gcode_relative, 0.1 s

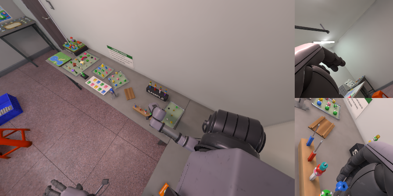R 346 -346 187, 0 -1 -100, 77 -64 0, 15, tips 15 33 124, 22 62 126, 5 63 125, -12 43 56, -28 40 51. L 443 257 384, 75 26 -61, -59 -17 -79, 96, tips 15 12 123, 26 -105 124, 5 -106 125, -16 -106 122, -40 -102 103. Base. Camera 197 -55 983, 28 -42 -87, -83 -55 0

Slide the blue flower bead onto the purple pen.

T1 G91 G1 X-0.2 Y0.8 Z-0.5 A-0.1 B0.0 C0.6 S0.3
